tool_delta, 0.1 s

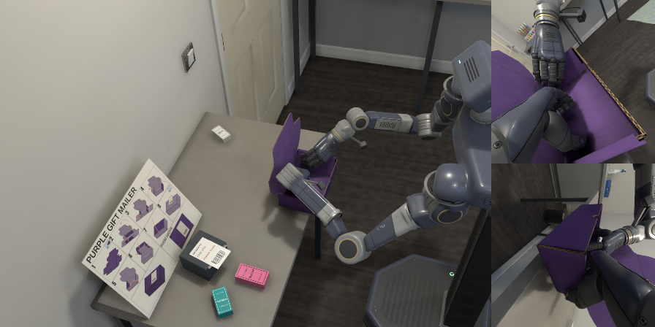R 101 1465 1341, -70 64 32, -37 5 -93, 30, tips 14 29 124, 20 76 124, 4 72 126, -13 71 122, -28 73 110. L 62 1489 1202, -5 100 1, -34 -1 -94, 61, tips 15 -9 125, 21 -84 125, 4 -85 125, -12 -84 121, -28 -87 109. Base. Camera 2377, -7 74 67, 100 9 0

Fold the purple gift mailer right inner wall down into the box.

R502501504509501490485t500510497i500499500m500500500r500500500l500500500 L500500514495500500507t500500500i499486499m500500500r500500500l500500500 B500500500
